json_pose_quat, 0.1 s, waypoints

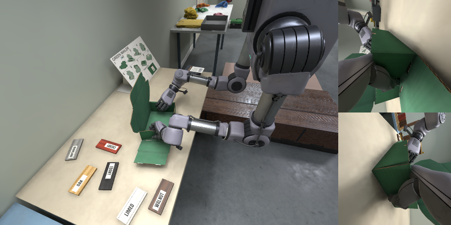R 487 -76 21, 60 17 -78, -11 99 13, 5, tips 16 34 124, 21 53 124, 5 55 125, -12 57 122, -31 59 109. L 468 138 20, 72 7 -69, -9 100 1, 0, tips 16 -42 124, 21 -55 125, 5 -52 126, -11 -49 122, -30 -55 108. Base. Camera 199 642 714, 23 -69 -68, -97 -25 -7
{"right": {"position": [0.487, -0.076, 0.021], "rotation": [0.323, -0.029, 0.943, 0.078], "gripper": 0.005, "thumb": [0.016, 0.034, 0.124], "index": [0.021, 0.053, 0.124], "middle": [0.005, 0.055, 0.125], "ring": [-0.012, 0.057, 0.122], "little": [-0.031, 0.059, 0.109]}, "left": {"position": [0.468, 0.138, 0.020], "rotation": [0.393, -0.039, 0.919, 0.022], "gripper": 0.000, "thumb": [0.016, -0.042, 0.124], "index": [0.021, -0.055, 0.125], "middle": [0.005, -0.052, 0.126], "ring": [-0.011, -0.049, 0.122], "little": [-0.030, -0.055, 0.108]}, "base": [0.000, 0.000, 0.000]}

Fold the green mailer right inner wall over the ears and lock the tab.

{"right": {"position": [0.485, -0.076, 0.009], "rotation": [0.350, -0.035, 0.932, 0.087], "gripper": 0.001, "thumb": [0.016, 0.041, 0.122], "index": [0.021, 0.051, 0.123], "middle": [0.005, 0.053, 0.124], "ring": [-0.012, 0.054, 0.121], "little": [-0.030, 0.057, 0.109]}, "left": {"position": [0.466, 0.136, 0.017], "rotation": [0.399, -0.035, 0.916, 0.021], "thumb": [0.021, -0.078, 0.104], "index": [0.019, -0.034, 0.115], "middle": [0.005, -0.041, 0.120], "ring": [-0.011, -0.045, 0.120], "little": [-0.031, -0.054, 0.108]}, "base": [-0.001, 0.000, 0.000]}
